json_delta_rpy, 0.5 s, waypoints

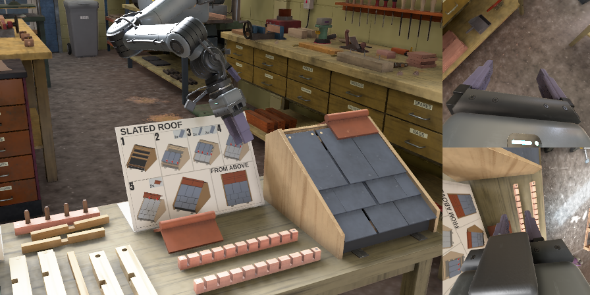R -58 -683 264, 32 -35 -88, 1 -93 38, 36. L 427 382 140, 55 -38 -74, -75 -61 -25, 94. Base. Camera -597 -1732 671, 39 85 -35, 91 -41 1

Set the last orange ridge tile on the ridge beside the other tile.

{"right": {"position": {"x": -131.3, "y": 22.8, "z": -135.2}, "rotation": {"roll": 4.3, "pitch": 0.5, "yaw": -0.2}}, "left": {"position": {"x": 0.3, "y": 0.2, "z": 0.2}}, "base": {"forward": -0.1, "left": 0.0, "turn_left": 0.0}}
